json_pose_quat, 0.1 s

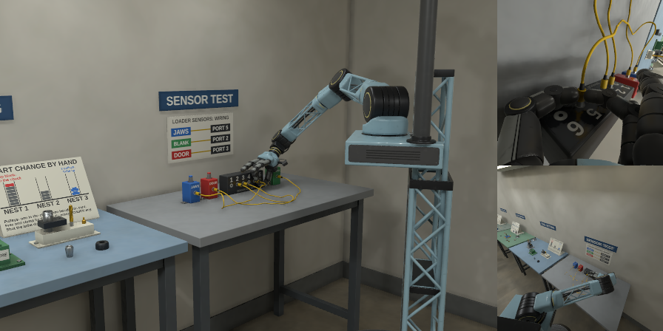R 659 -432 891, 28 69 -67, 26 61 74, 5, tips 0 -14 158, 30 97 176, 0 15 158, -30 97 176. Base. Camera 3 1891 1397, 28 -94 -17, -96 -29 0
{"arm": {"position": [0.659, -0.432, 0.891], "rotation": [0.076, 0.182, 0.895, 0.400], "gripper": 0.005, "thumb": [0.000, -0.014, 0.158], "index": [0.030, 0.097, 0.176], "middle": [0.000, 0.015, 0.158], "ring": [-0.030, 0.097, 0.176]}, "base": [0.000, 0.000, 0.000]}

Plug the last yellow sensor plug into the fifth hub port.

{"arm": {"position": [0.659, -0.431, 0.892], "rotation": [0.075, 0.179, 0.896, 0.400], "gripper": 0.000, "thumb": [0.000, -0.013, 0.158], "middle": [0.000, 0.014, 0.158]}}
